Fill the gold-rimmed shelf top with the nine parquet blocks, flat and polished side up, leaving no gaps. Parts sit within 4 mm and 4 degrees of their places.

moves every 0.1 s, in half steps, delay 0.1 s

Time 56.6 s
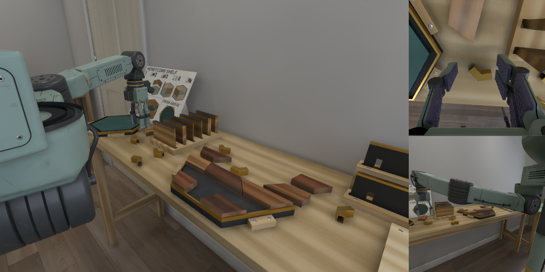C522 R434574467501600499576498435060e408529383

R544514547504520502500
R530510530504512502500
R515504514504506502500
hold
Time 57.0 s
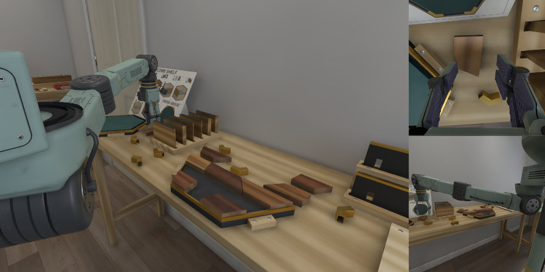C522 R443578478501600499564499423060e428530390

hold
R503500501
R501500502
R499500506500502500500
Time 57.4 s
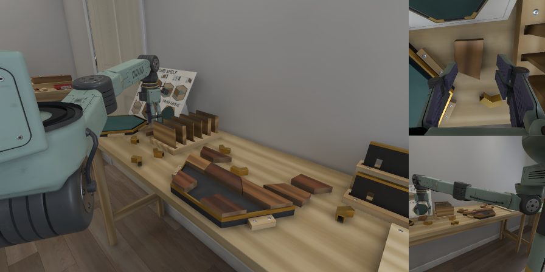C522 R444578478500600500563500423060e428530390

R497500509500504500500
R496504512500506500500
R493508512500506500500
R494516509500506500500
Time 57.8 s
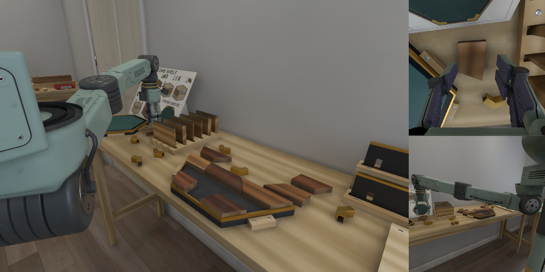C522 R443578480500600500561500421060e433530391

R496522508
R497528507501504502500
R499528506
R497522502
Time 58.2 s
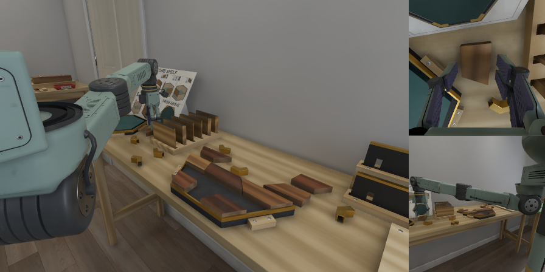C522 R442582482500600500558500419060e437532392

R498512501500500500484
hold
hold
hold
